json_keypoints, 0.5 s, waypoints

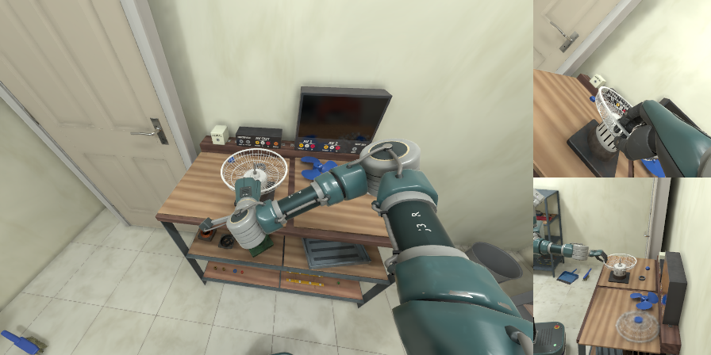R 559 -2 141, 56 -10 -82, 83 3 56, 0, tips 16 41 124, 25 59 125, 7 53 125, -12 51 121, -27 55 109. Base. Camera 137 -14 594, 74 -10 -67, -14 -99 0
{"arm": {"points": [491.7, 10.2, 239.7, 551.0, -2.6, 135.6, 567.6, -1.9, 146.9], "thumb": [16.0, 40.6, 123.7], "index": [24.8, 58.6, 125.4], "middle": [6.5, 52.8, 124.6], "ring": [-12.1, 50.5, 121.0], "little": [-27.2, 55.2, 109.1]}, "base": [0.0, 0.0, 0.000]}

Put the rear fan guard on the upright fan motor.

{"arm": {"points": [491.3, 9.4, 239.9, 535.5, -3.3, 125.5, 582.2, -0.6, 157.2], "thumb": [15.1, 21.2, 124.7], "index": [22.7, 76.6, 125.2], "middle": [5.4, 72.0, 125.6], "ring": [-12.1, 72.1, 121.9], "little": [-27.1, 70.1, 109.2]}}
